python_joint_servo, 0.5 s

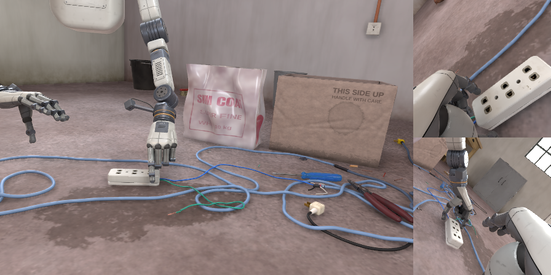R joints 40 31 -98 50 22 46 25, 422 -61 121, 29 53 -80, 28 75 60, 96, tips 15 -12 123, 21 106 124, 4 106 125, -13 107 122, -28 104 102. L joints 31 11 -21 18 83 -12 -67, 510 215 24, 9 -2 -100, -98 18 -9, 37, tips 15 -19 124, 15 -98 125, 6 -44 74, -10 -40 66, -22 -39 59. Torso joints 15. Camera 1246 157 329, -93 25 -26, 24 97 7
right.servo_j([0.691, 0.548, -1.717, 0.864, 0.384, 0.802, 0.433])
right.gripper.move(0.096)
right.move_thumb(0.015, -0.012, 0.123)
right.move_index(0.021, 0.106, 0.124)
right.move_middle(0.004, 0.106, 0.125)
right.move_ring(-0.013, 0.107, 0.122)
right.move_little(-0.028, 0.104, 0.102)
left.servo_j([0.541, 0.184, -0.366, 0.316, 1.442, -0.218, -1.170])
left.gripper.move(0.037)
left.move_thumb(0.015, -0.019, 0.124)
left.move_index(0.015, -0.098, 0.125)
left.move_middle(0.006, -0.044, 0.074)
left.move_ring(-0.010, -0.040, 0.066)
left.move_little(-0.022, -0.039, 0.059)
torso.move(0.015)

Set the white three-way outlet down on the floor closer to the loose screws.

left.servo_j([0.543, 0.182, -0.360, 0.311, 1.451, -0.219, -1.185])
left.gripper.move(0.030)
left.move_index(0.015, -0.086, 0.125)
left.move_middle(0.006, -0.043, 0.074)
left.move_ring(-0.010, -0.040, 0.065)
left.move_little(-0.021, -0.039, 0.059)
